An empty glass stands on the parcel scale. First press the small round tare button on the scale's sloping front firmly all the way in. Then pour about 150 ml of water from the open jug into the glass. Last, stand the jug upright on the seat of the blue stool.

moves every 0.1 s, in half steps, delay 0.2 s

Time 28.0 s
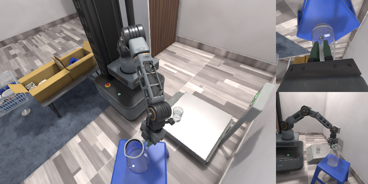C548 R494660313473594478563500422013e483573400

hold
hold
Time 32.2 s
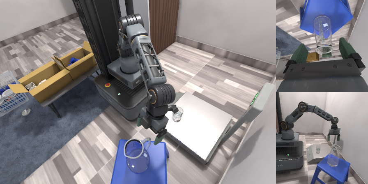C548 R495638315473594479562500422094e482565407

hold
hold
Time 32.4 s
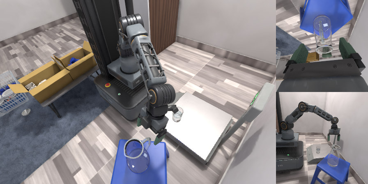C548 R495638315473594479562500422094e482565407

done
